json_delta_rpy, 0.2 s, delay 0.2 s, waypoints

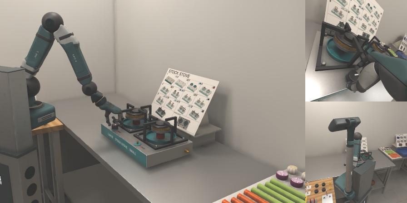R 284 -362 104, 15 4 -99, 29 -96 0, 28, tips 15 17 124, 15 76 125, 6 43 74. Base. Camera -1014 -1210 695, 86 42 -29, 44 -90 1

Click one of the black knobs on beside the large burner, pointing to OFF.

{"arm": {"position": {"x": -6.6, "y": 13.5, "z": 20.0}, "rotation": {"roll": -1.9, "pitch": 5.3, "yaw": 7.8}, "grip": 0.30, "thumb": {"thumb_x": 0.0, "thumb_y": 0.1, "thumb_z": 0.0}, "index": {"index_x": 0.0, "index_y": -0.3, "index_z": 0.0}, "middle": {"middle_x": 0.1, "middle_y": 0.1, "middle_z": 0.4}}}
